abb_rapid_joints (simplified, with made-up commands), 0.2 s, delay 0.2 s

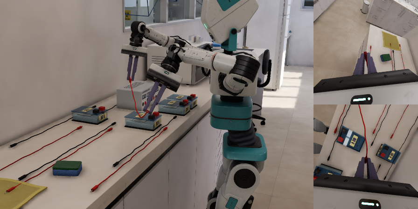R joints 104 14 -74 66 -86 101 -40, 553 -41 1147, 13 14 -98, 99 7 14, 10. L joints 25 111 -5 132 73 -101 132, 346 536 1158, 29 66 -70, 91 3 41, 10. Torso joints 384. Base. Camera 98 1817 1538, 16 -95 -27, -99 -17 1
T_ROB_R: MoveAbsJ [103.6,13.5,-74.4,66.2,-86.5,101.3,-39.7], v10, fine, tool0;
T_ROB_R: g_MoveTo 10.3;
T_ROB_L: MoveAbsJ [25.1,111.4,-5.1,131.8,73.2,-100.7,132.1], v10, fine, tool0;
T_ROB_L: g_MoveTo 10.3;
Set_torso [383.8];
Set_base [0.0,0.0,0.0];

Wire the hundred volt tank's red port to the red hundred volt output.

T_ROB_R: MoveAbsJ [103.5,13.9,-74.4,66.6,-86.4,101.3,-39.7], v300, fine, tool0;
T_ROB_R: g_MoveTo 0.0;
T_ROB_L: MoveAbsJ [25.4,111.3,-5.2,131.9,73.1,-100.5,131.8], v300, fine, tool0;
T_ROB_L: g_MoveTo 0.0;
Set_base [0.0,0.0,-8.0];
